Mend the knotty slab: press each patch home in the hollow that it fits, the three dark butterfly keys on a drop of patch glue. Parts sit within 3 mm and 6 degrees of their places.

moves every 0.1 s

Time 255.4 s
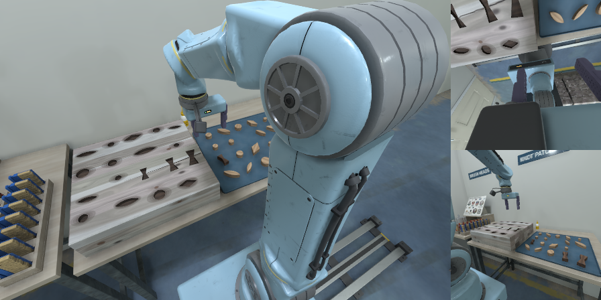C545 R483587355501600500589500546072e523515289

hold
R501503501
R504508502500500500481
R508517505
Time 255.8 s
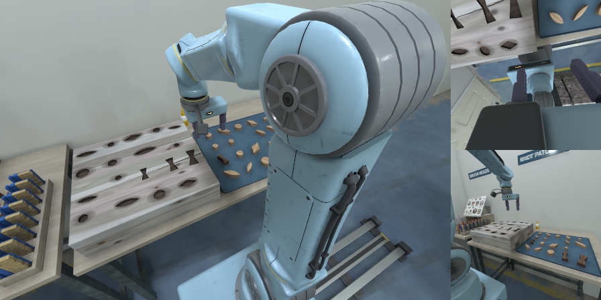C545 R484589356501600500589500546059e523515289

R513527507
R517535509
R520541511
R522544513
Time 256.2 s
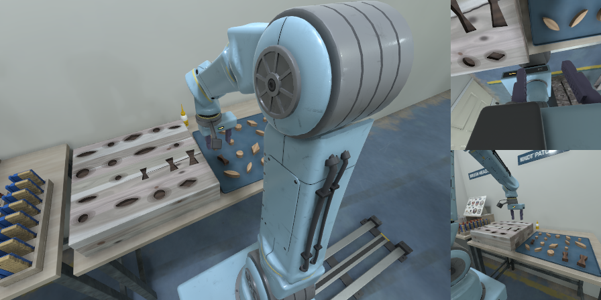C545 R492606360501600499589500546053e522516295

R523543514
R526540515
R531538517
R535533519
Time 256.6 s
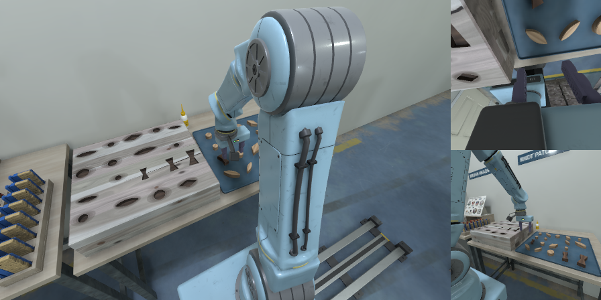C545 R504623367500600499589500546053e521518307

R538527521
R541524522
R541522522501501500500
R541522522
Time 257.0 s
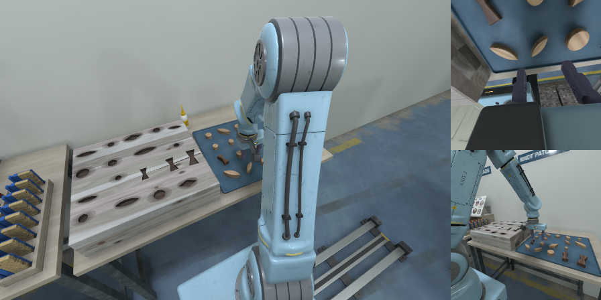C545 R519632375500600499589500546053e524523319

R539520522
R536518520
R530515516
R522512512
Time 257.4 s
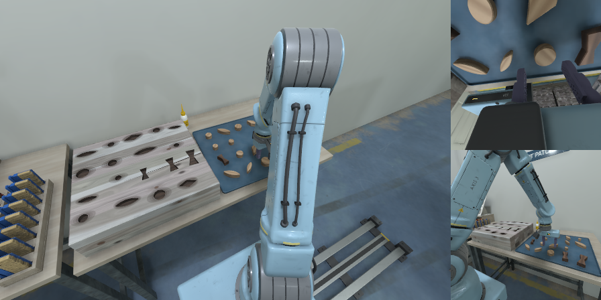C545 R535641385500600499589501546053e531528330

R513507508
R507503503
hold
R500500500
hold
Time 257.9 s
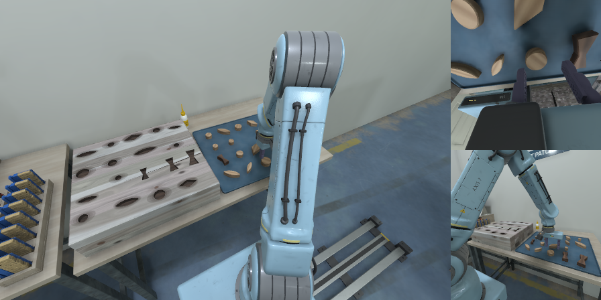C545 R538642386500600500589500546053e533530333

hold
R499503499
R499508497
R499512496
R499512496
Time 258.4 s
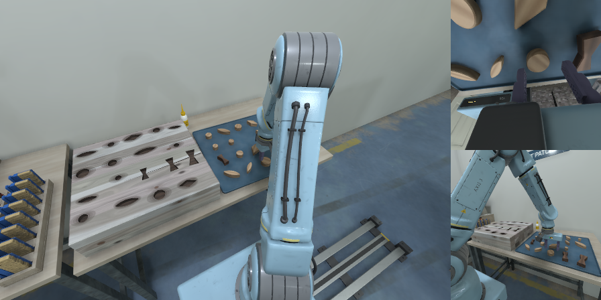C545 R537645385500600500589500546053e533531334

R499511497
R500510499
R500507500
R501504500
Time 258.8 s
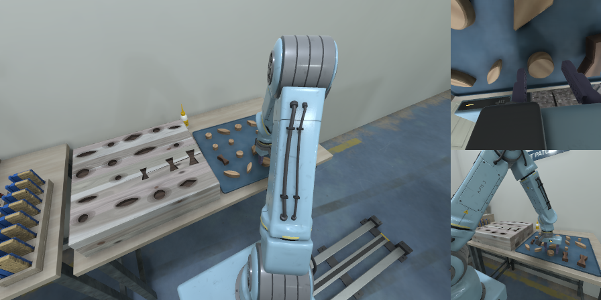C545 R537649384500600500589500546053e533532337

R501502500
R502501501
R502500501
hold
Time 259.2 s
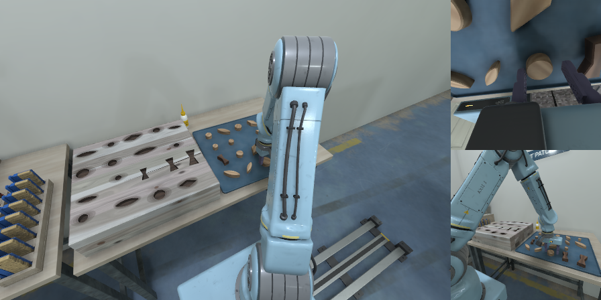C545 R538650385500600500589500546053e533533337

hold
R500500500500500500460
R500500500500500500460
R500500500500500500460
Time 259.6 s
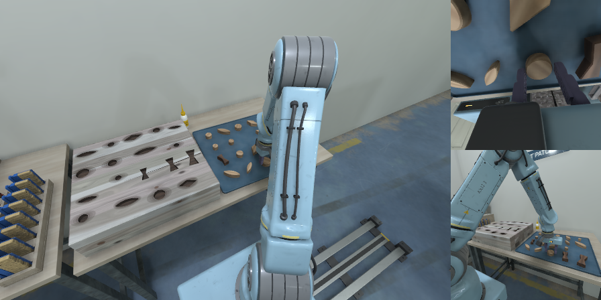C545 R538650385500600500589500546042e533533337

R500500500500500500460
R500500500500500500490
R500500500500500500490
R500500500500500500490
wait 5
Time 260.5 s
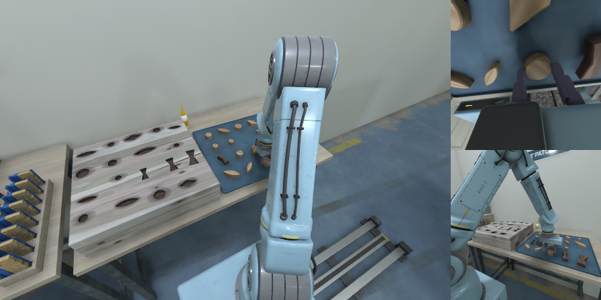C545 R538650385500600500589500546038e533533337

R500494500
R499486500
R496475499
R490467498
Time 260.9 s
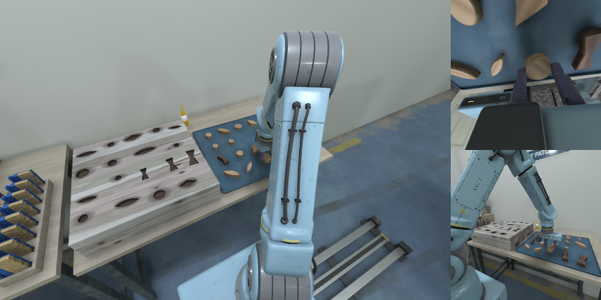C545 R537642384500600500589500546038e532530333

R475465495
R460468493
R453473491
R452476491
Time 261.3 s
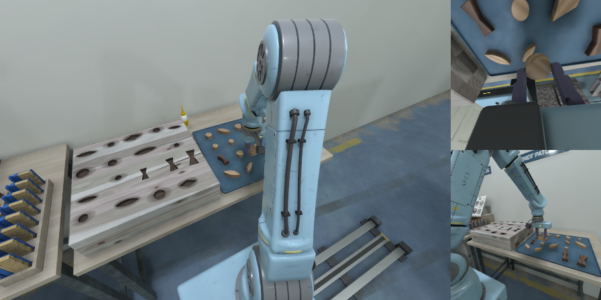C545 R520628381500600500589500546038e526524322

R449476490
R450478490
R448481490
R447485490
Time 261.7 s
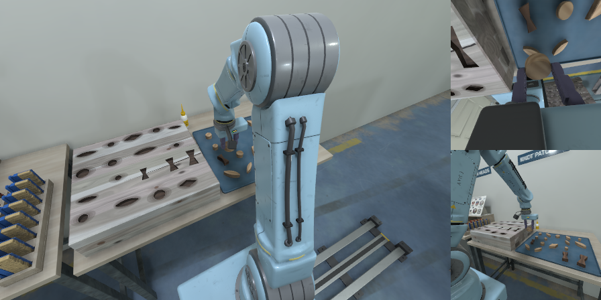C545 R501620377500600500589500546038e519521314

R447490490
R446494489
R445499489
R446501490
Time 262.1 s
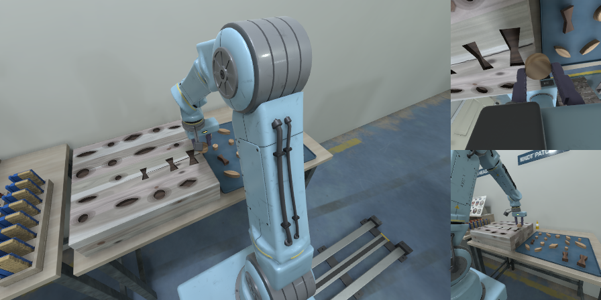C545 R477617373501600500589499546038e511522314

R445501490
R445501489500499501500
R446501489
R446501489
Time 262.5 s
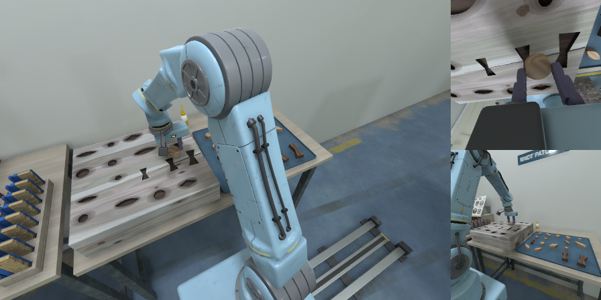C545 R451618367500600500589500546038e501525316

R445502489
R445502489
R446501489
R446501489
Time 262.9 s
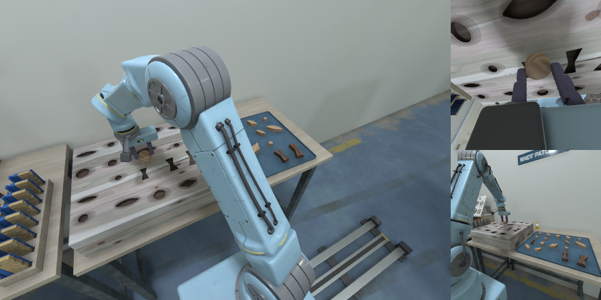C545 R430618363500600500589500546038e488532319

R445502489
R445502489
R447501489
R446501489
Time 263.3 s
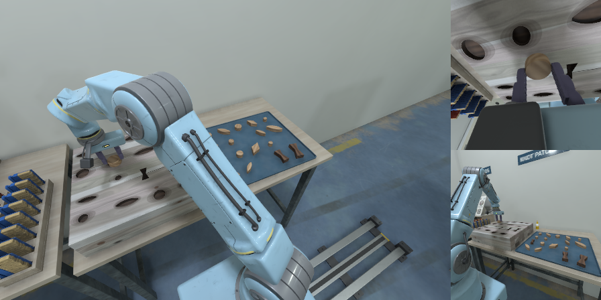C545 R403619358500600500589499546038e472542320

R446502489
R448502489
R454501490
R462501492
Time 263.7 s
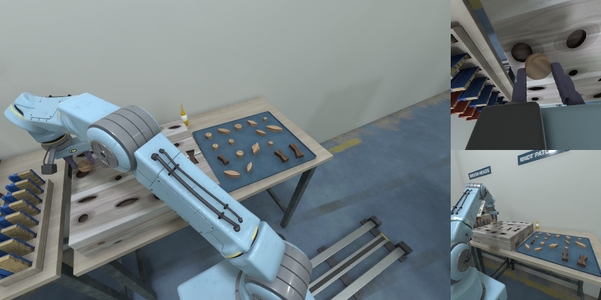C545 R382619353500600500589499546038e456557319

R474501495
R484501497
R493500499
hold
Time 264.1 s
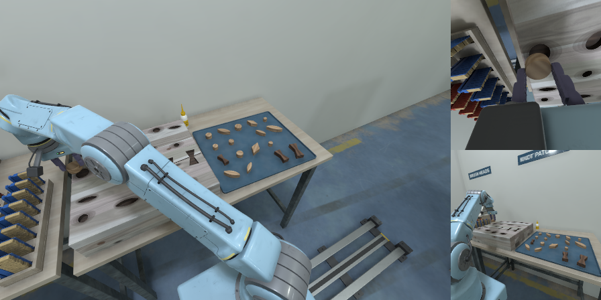C545 R376619352500600500589500546038e450566319

hold
R503503503503500502500
R506507504506500503500
R505507503508500504500
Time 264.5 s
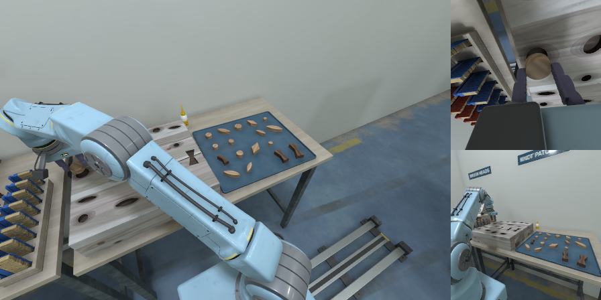C545 R377621353497600506589500546038e452562318

R501507501508500504500
R500508500506501503500
R500508500504500502500
R500507499502500501500
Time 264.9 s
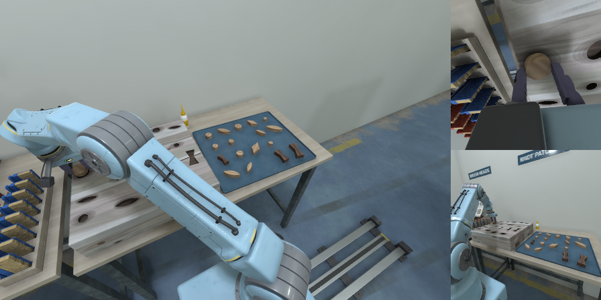C545 R377625353493599514589500546038e454557315

R501505499
R501503499
R501502499498500499500
R500502499493500496500
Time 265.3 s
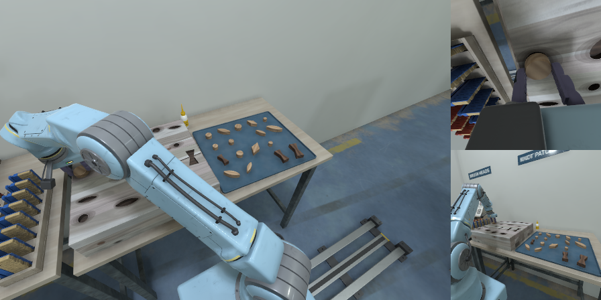C545 R377626353494599512589500546038e454557315

R500504501488500494500
R499508501490500495500
R500510501495500498500
R500507500
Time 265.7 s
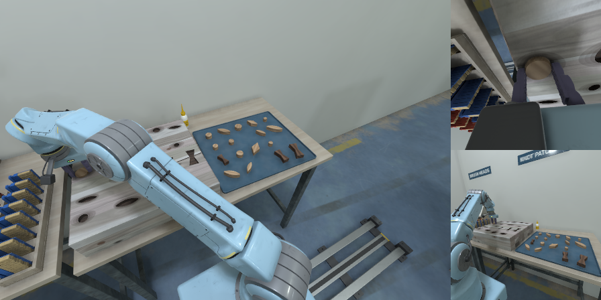C545 R377629353500600501589500546038e451565320

hold
hold
R500501500
R500500500500500500513
hold
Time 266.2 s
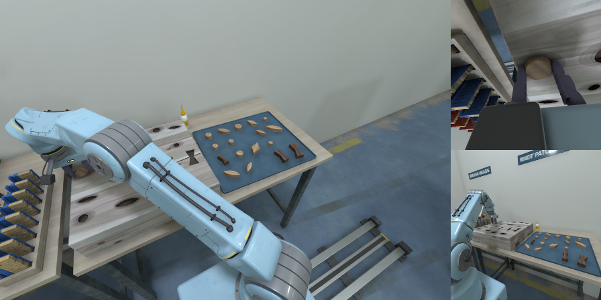C545 R377629353500600501589500546042e451565320

hold
hold
hold
R499499500
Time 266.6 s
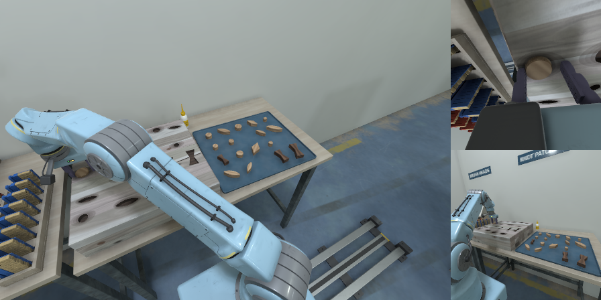C545 R377629353500600501589500546051e451565320

R498499499
R498499499
hold
hold
hold
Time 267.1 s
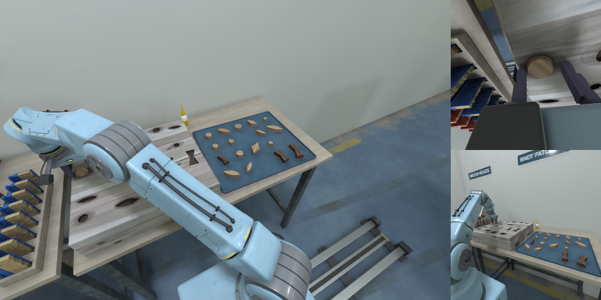C545 R377628353500600501589500546051e450566319

R500494500
R502488500
R510484505
R521485511500500500487
